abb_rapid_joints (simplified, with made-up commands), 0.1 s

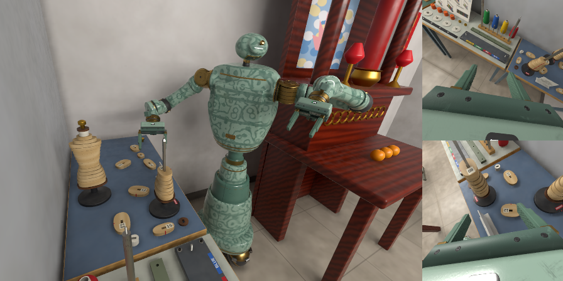R joints 20 49 -18 114 80 -72 13, 501 -256 1014, 57 44 -70, 61 -79 0, 102. L joints 83 91 -61 130 100 -69 48, 452 351 1238, 73 -21 -65, -27 -96 1, 67. Torso joints 405. Base. Camera 1206 361 1485, -83 -37 -42, -44 89 8
T_ROB_R: MoveAbsJ [20.1,49.2,-17.8,114.3,79.9,-72.3,13.1], v10, fine, tool0;
T_ROB_R: g_MoveTo 102.2;
T_ROB_L: MoveAbsJ [83.4,90.8,-60.5,129.9,99.5,-69.5,48.2], v10, fine, tool0;
T_ROB_L: g_MoveTo 66.9;
Set_torso [405.5];
Set_base [0.0,0.0,0.0];

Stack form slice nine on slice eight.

T_ROB_R: MoveAbsJ [5.6,53.5,-8.7,119.1,74.4,-65.8,15.8], v600, fine, tool0;
T_ROB_L: MoveAbsJ [83.4,90.8,-60.5,130.0,99.5,-69.6,48.4], v10, fine, tool0;
